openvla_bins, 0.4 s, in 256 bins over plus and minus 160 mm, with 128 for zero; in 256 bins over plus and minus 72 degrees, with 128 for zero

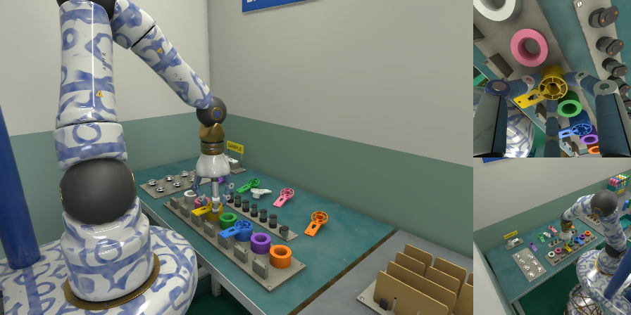R -61 127 774, 0 95 32, 94 11 -33, 37, tips 0 -25 147, 24 14 147, -22 13 146. Base. Camera 416, -1 -95 -32

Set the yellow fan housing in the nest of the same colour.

128 129 128 128 128 128 69 128 122 130 136 134 131 120 132 130 128 128 128
